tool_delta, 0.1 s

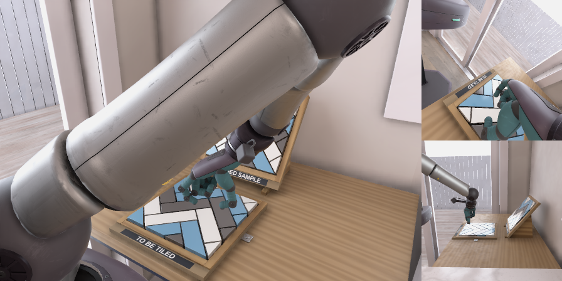R -6 402 572, 0 100 -4, -97 1 25, 30, tips 16 16 107, 16 78 108, 7 44 74, -10 40 66, -22 39 59. Base. Camera 501, 0 40 92, 100 0 0

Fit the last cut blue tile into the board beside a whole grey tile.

R516509492500495493501t499501500i500500500m500500500r500501499l500500499 B500500500
